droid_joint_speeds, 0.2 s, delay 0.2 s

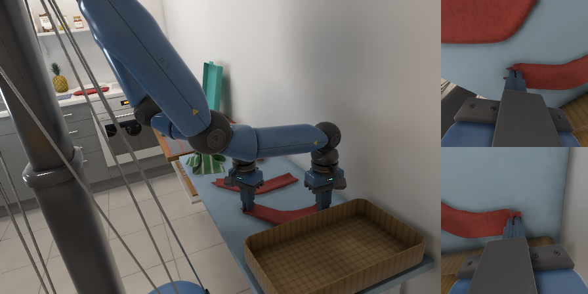R joints -1 20 61 0 -81 -86, 548 -211 15, 0 0 -100, 100 -6 0, 3. L joints -47 11 74 0 -85 74, 365 -93 16, 0 0 -100, 45 -89 0, 3. Torso joints 807. Base. Camera 84 -778 540, 27 87 -40, 93 -34 -11

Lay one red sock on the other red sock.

[-0.39, -0.03, 0.35, 0.00, -0.31, 0.21, 1.00, 0.24, -0.39, 0.78, 0.01, -0.41, -0.10, 1.00, 0.000, 0.000, 0.000, 0.00]
